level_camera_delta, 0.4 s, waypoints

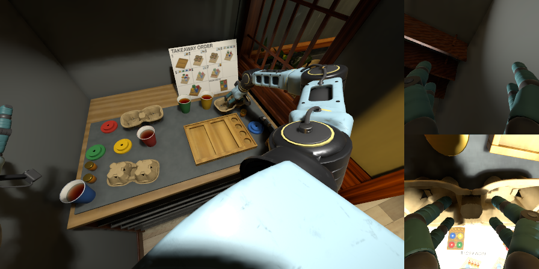R 182 569 661, -19 91 36, -88 -1 -47, 56, tips 19 -36 131, 19 36 131, -19 36 131, -19 -36 131. L -453 219 177, -44 -21 87, -83 46 -31, 112, tips 19 66 131, 19 -66 131, -19 -66 131, -19 66 131. Base. Head -43 54. Camera 1481, 0 81 59, 100 0 0

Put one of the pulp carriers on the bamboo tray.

R501519499500500500501t500499500i500501500m500500500r500500500 L500500500500500500500t500500500r500500500 B500500500
